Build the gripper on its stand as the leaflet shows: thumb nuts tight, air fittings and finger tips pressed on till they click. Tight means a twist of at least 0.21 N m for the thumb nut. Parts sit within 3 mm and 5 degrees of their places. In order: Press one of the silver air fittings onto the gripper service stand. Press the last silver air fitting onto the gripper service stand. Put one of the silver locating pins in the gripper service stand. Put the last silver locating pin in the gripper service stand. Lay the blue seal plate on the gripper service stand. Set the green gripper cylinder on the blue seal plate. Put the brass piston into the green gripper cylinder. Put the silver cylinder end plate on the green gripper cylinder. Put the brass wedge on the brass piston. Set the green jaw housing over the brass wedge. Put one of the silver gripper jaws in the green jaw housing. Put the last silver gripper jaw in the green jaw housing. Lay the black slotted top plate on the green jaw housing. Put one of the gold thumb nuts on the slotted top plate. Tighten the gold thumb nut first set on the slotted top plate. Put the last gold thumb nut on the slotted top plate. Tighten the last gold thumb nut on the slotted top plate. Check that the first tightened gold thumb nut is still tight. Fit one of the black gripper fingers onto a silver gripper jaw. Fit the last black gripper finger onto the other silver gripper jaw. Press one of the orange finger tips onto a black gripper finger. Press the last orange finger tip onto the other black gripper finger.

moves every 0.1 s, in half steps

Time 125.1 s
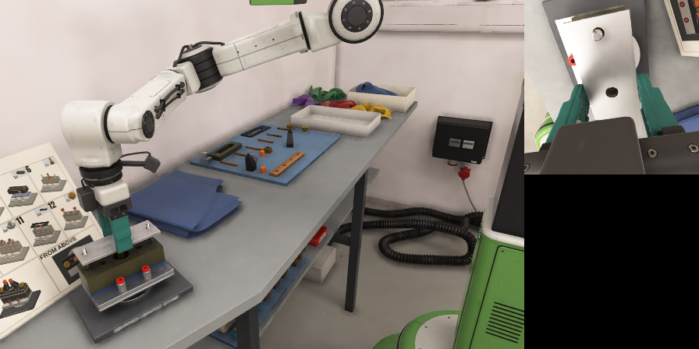C525 R432609405500600500434500575056e464541484

R502536501e504514495
R499528502e501508496
R500518500
R502512501
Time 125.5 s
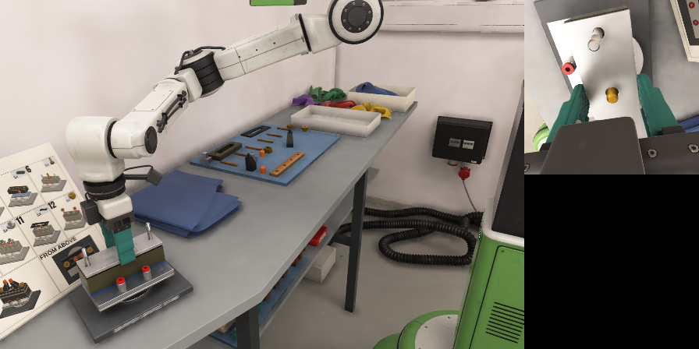C525 R432614405500600500434500575056e465544483

R500504500
R500502500
R500500500
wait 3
R500500500500500500514
R500498500500500500509
hold
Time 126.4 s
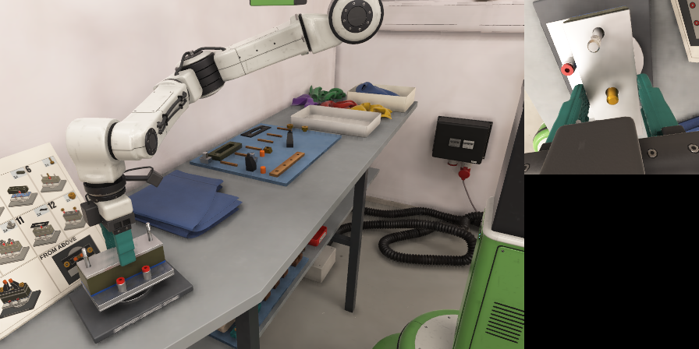C525 R432615405500600500434500575056e465544483

hold
hold
hold
hold
R502488501
